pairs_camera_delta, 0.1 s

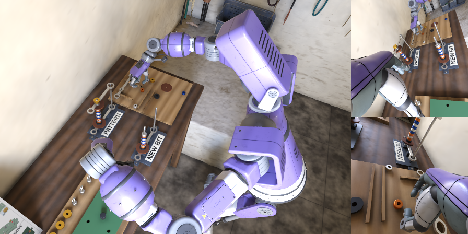R -181 -158 1520, -6 69 73, -78 43 -46, 16, tips 17 25 107, 17 69 108, 6 43 74, -10 40 66. L -223 147 983, -13 61 78, 14 79 -59, 96, tips 15 12 123, 21 -106 124, 4 -106 125, -13 -107 122. Base. Camera 1156, 13 -61 -78

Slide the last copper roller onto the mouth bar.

R: position x=+2 y=+4 z=+1 rotation rx=+0.2 ry=+0.1 rz=+0.1 grip=+1 thumb thumb_x=+0 thumb_y=+0 thumb_z=+0 index index_x=+0 index_y=+0 index_z=+0 middle middle_x=+0 middle_y=+0 middle_z=-1 ring ring_x=+0 ring_y=+0 ring_z=+0 | L: position x=+0 y=+0 z=+0 | base forward=+0 left=+0 turn_left=+0.0
